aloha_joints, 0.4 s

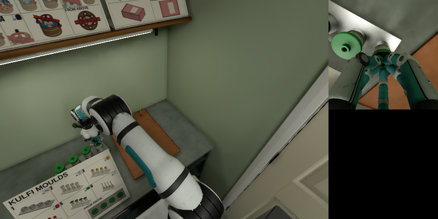R joints -14 60 68 -2 51 118, 719 154 104, 4 -2 -100, -23 -97 1, 10, tips 0 -13 146, 13 -4 146, 8 10 146, -8 11 146, -13 -4 146. Torso joints 781. Base. Camera 9 140 912, 59 -42 -69, -57 -82 0
[-0.238, 1.043, 1.185, -0.032, 0.881, 2.062, 0.07, 0.000, -0.013, 0.146, 0.013, -0.004, 0.146, 0.008, 0.010, 0.146, -0.008, 0.011, 0.146, -0.013, -0.004, 0.146, 0.781, 0.000, 0.000, 0.000]

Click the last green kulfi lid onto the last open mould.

[-0.238, 1.074, 1.171, -0.032, 0.871, 2.063, 0.00, 0.000, -0.009, 0.144, 0.008, -0.002, 0.144, 0.004, 0.006, 0.144, -0.004, 0.007, 0.143, -0.007, -0.002, 0.143, 0.780, 0.000, 0.000, 0.000]
